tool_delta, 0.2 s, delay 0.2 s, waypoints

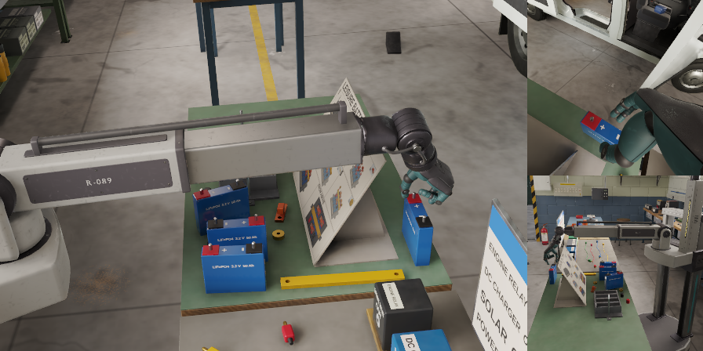R 297 800 1155, -28 92 29, 96 25 13, 46, tips 15 17 122, 23 78 123, 6 78 123, -9 31 79, -18 32 70. Base. Camera 949, -3 54 84, 100 5 0

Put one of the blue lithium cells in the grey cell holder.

R496506511499500500499t500499500i500499500m500499500r500499499l500500500 B501499500
